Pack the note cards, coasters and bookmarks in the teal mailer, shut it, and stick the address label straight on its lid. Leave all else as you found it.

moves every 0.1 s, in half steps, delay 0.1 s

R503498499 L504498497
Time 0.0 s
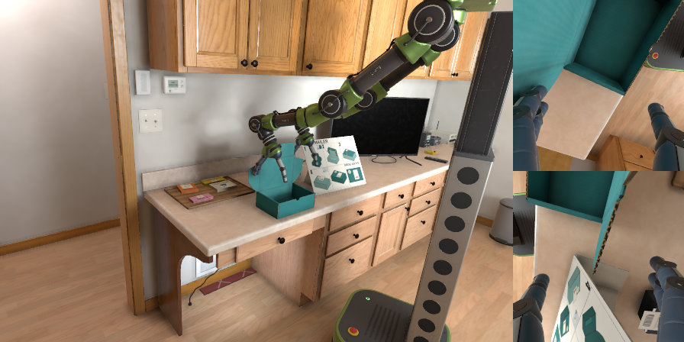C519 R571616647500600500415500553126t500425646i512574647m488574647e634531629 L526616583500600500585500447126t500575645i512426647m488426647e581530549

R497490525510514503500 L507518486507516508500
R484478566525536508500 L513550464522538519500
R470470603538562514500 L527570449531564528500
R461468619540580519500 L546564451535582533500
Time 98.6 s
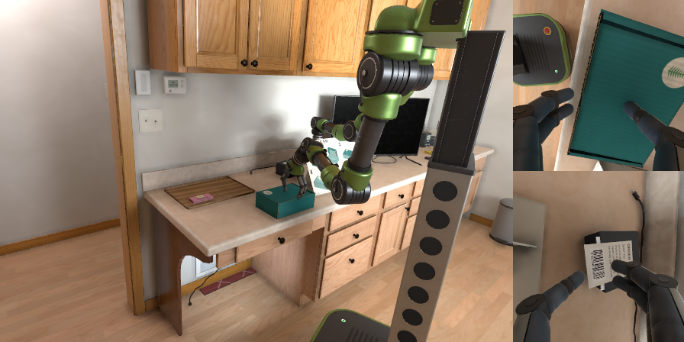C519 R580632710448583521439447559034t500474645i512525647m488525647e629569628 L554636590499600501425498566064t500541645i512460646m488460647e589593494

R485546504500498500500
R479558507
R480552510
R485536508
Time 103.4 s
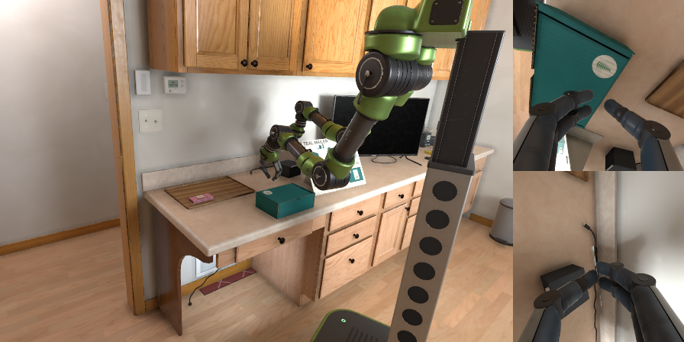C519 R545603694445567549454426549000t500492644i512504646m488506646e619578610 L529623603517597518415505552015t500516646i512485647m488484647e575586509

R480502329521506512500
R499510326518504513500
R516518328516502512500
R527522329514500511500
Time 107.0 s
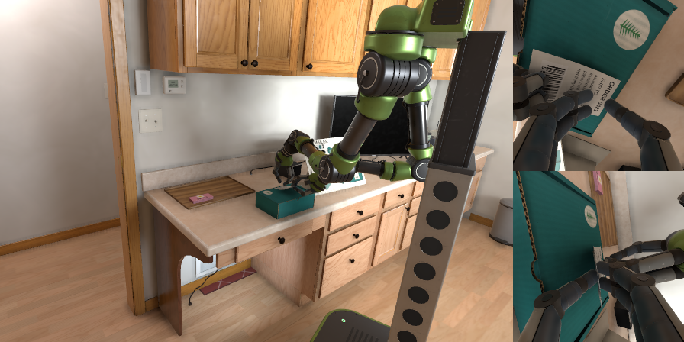C519 R558633599427540555478410536000t500492644i512505647m488505646e680591563 L544633614504600508414499551015t500516646i512485647m488484647e581583517

hold
R501498498
hold
L501502498
L501508498
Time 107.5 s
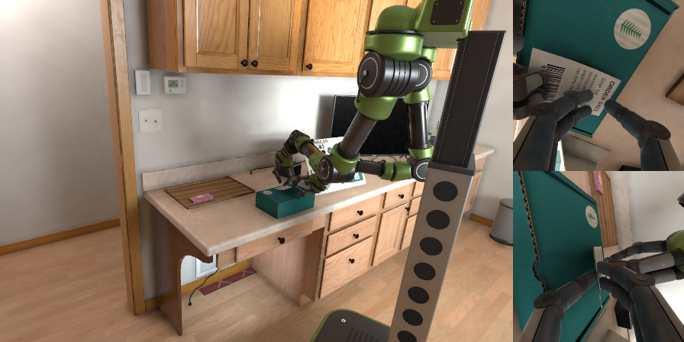C519 R558633599427540555477410536000t500492644i512505647m488505646e680591563 L544633614504600508414499551015t500516646i512485647m488484647e581584517

L501514498
R501498498500498500500 L501518498
L501522498
L501524498
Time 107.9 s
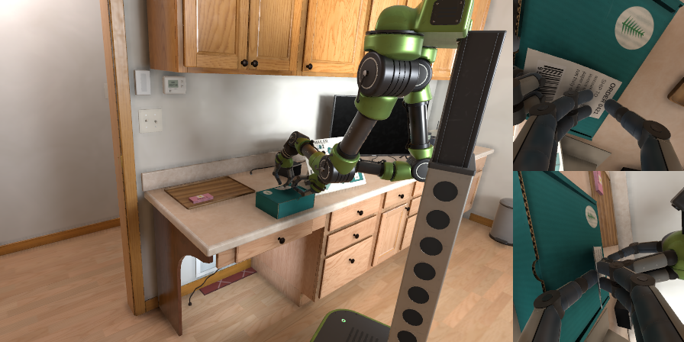C519 R558633599426540554477410536000t500492644i512505647m488505646e680591563 L544636614504600508414500551015t500516646i512485647m488484647e581584517

L500524496
L500520496
L500518496
hold
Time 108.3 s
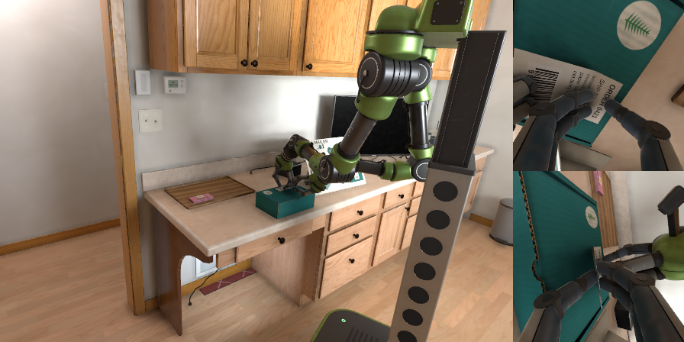C519 R558633599426540554477410536000t500492644i512504647m488505646e680591563 L544638614504600508414499551014t500516645i512485646m488484647e581583517

hold
hold
Rt500504498i500496498m500496498 Li500501501
Rt500499500i500499500m500499500
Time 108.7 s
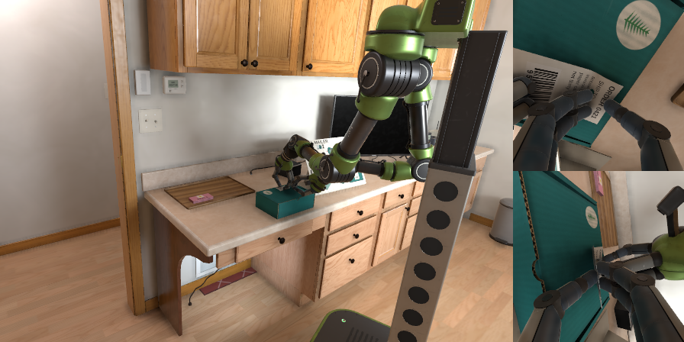C519 R558633599426540554477410536000t500492644i512504647m488505646e680591563 L544638614504600508414499551014t500515645i512484646m488484647e581583518

Rt500498500i500502500m500502500
Rt500497500i500503500m500503500 Li500502501
Rt500497500i500505500m500505500
Rt500493500i500511500m500509500
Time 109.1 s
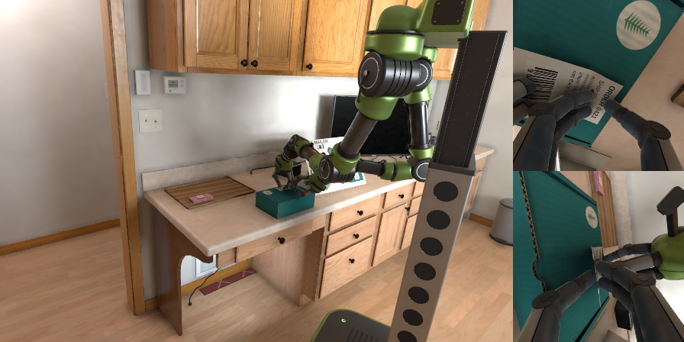C519 R558633599426540554477410536001t500489645i512506647m488507646e680591563 L544638614504600508414499551014t500516645i512484646m488484647e581583518

Rt500492500i500509500 Lt500501501
Rt500491500
hold
Rt500495501 Lt500502501
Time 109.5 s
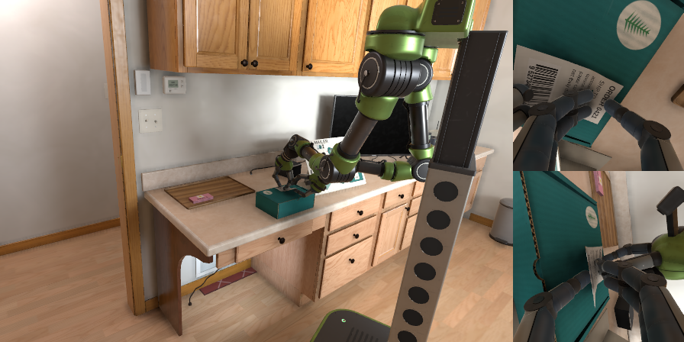C519 R558633599426540554477410536016t500481645i512515647m488514646e680591563 L544638614504600508414499551014t500516645i512485646m488484647e581583518

R499500497
R502500496t500499501
R502500496m500501500
R503500495t500502500
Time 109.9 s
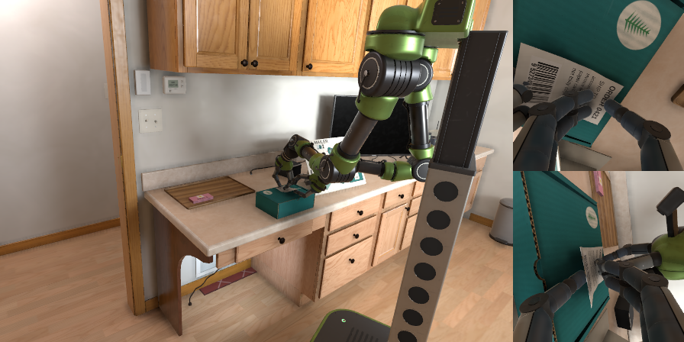C519 R558633598426540554477410536022t500477646i512516647m488515646e680591563 L544638614504600508414499551014t500516645i512485646m488484647e581583518

R503498495
R505498494t500503500
R505498494t500503499
R506498492t500504499
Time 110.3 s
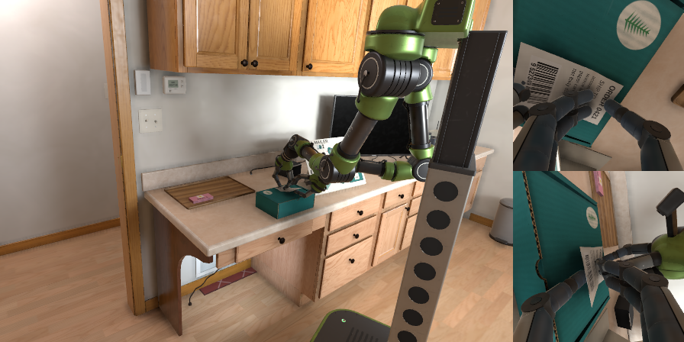C519 R558633598426540554477410536021t500478646i512516647m488516646e681591563 L544638614504600508414499551014t500516645i512485646m488484647e581583518

R506498492
R507498490
R507498490t500504498
R508498488 Li500502501
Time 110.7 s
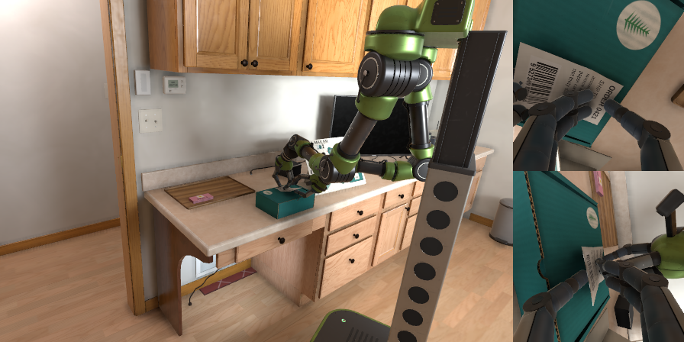C519 R559633598426540555477409536020t500479646i512516647m488516646e681591564 L544638614504600508414499551014t500516645i512485647m488484647e581583518

R510498489t500504498
R510498489t500504498
R510498489 Lt500503502
R510496489t500505498
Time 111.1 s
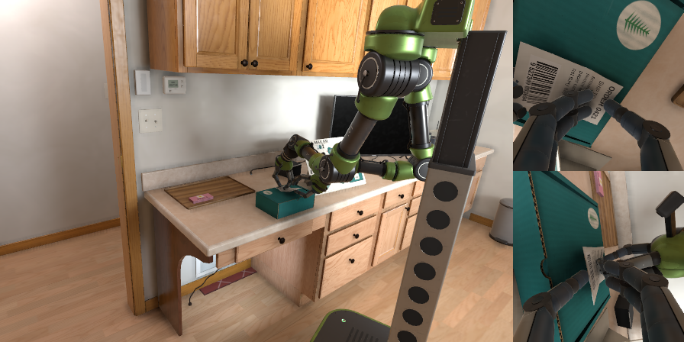C519 R559633597426540555478409536019t500480646i512516647m488516646e682591564 L544638614504600508414499551014t500515645i512485647m488484647e581583518

R510496489
R510496489
R511498486 Lt500505502
R515498483t500504498
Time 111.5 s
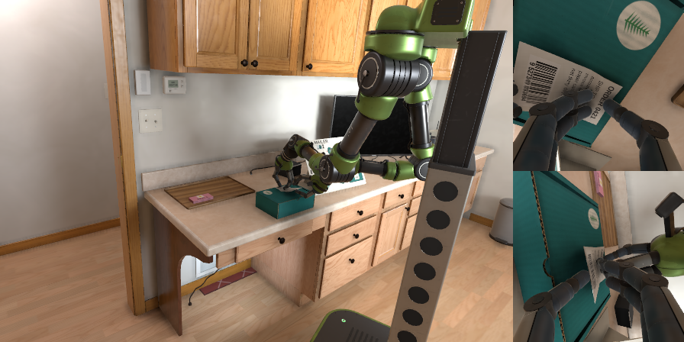C519 R560633596426540555478409536018t500481646i512516647m488516646e683591564 L544638614504600508414499551013t500514646i512484647m488484647e581583518

R518498477t500504497
R525496472 Lt500505501
R535494468
R551488469t500501500 Lt500506501
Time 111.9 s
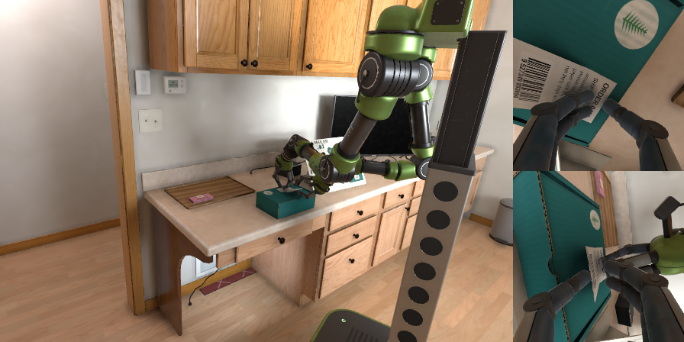C519 R561633594426540554478409536017t500482645i512516647m488516646e684590565 L544638614504600508414499551012t500514646i512486647m488484647e581583518

R562484481t500500502 Li500499501
R578478500t500499502 Li500498501
R589474518 Li500497501
R594472536 Li500496502
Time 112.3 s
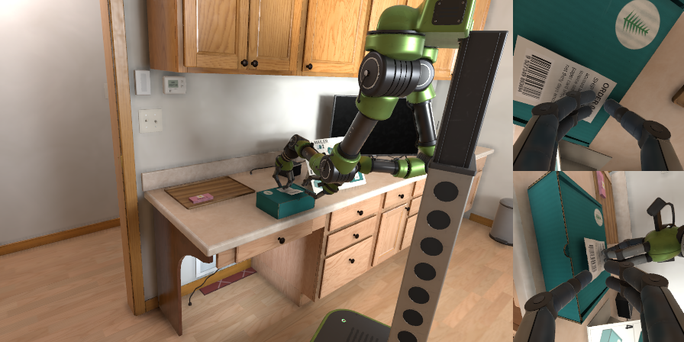C519 R571631590426540554477410536016t500483645i512516647m488516646e694586567 L544638614504600508414499551012t500516645i512488646m488484647e581583518

R578476535
R548484525 Li500496502
R520492510 Lt500506502i500495502m500501500
Li500494502
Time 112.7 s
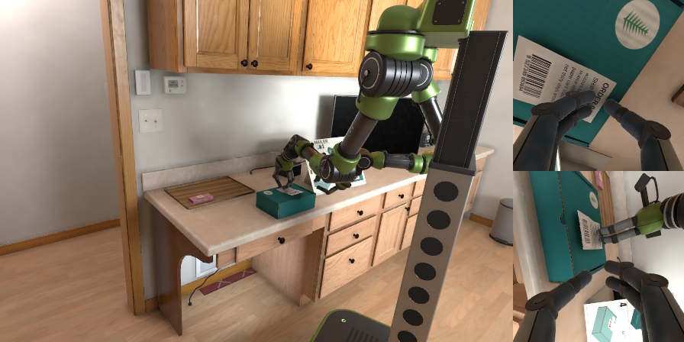C519 R585626595426540554477410536016t500483645i512516647m488516646e706578558 L544638614504600508414499551012t500516645i512488646m488485647e581583518

hold
Li500493503
hold
Li500493503
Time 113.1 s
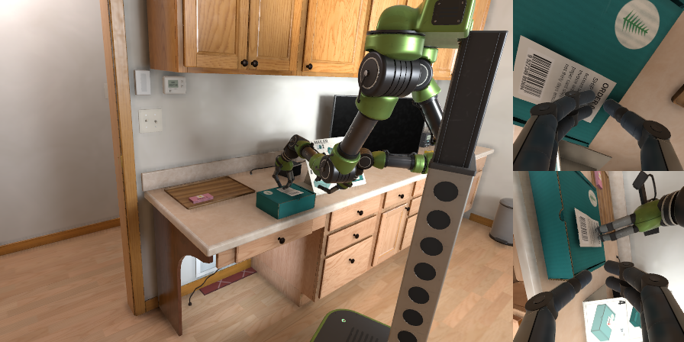C519 R585626596426540554477410536016t500483645i512516647m488516646e707578558 L544638614504600508414499551012t500515645i512487646m488485647e581583517

R497502501 Li500492503
Lt500507502
Li500491504
hold
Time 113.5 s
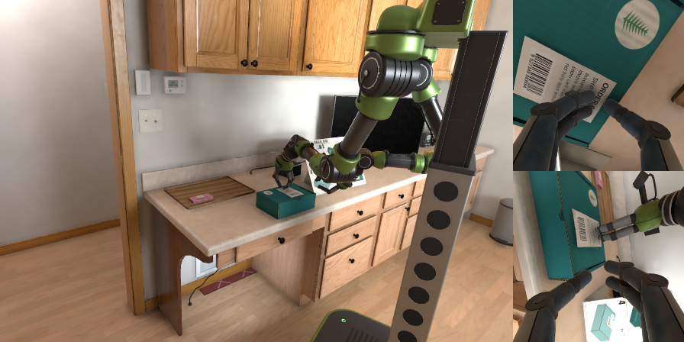C519 R585626596426540554477410536016t500483645i512516647m488516646e706578558 L544638614504600508414499551012t500515645i512487646m488485647e581583517

Lt500507503i500490504
hold
L500516496i500490504
L500512496i500490503
L500494496499502497500i500489503
L503474495499504497500
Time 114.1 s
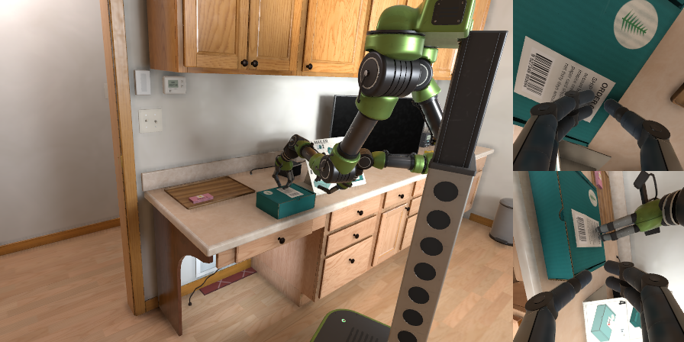C519 R585626596426540554477410536016t500483645i512516647m488516646e706578558 L544638614504600508414499551014t500516646i512486646m488485647e581583518

L509470491
L515474487t500498499i500501500
L516494485t500495498i500507498
L511510490t500495498i500508498
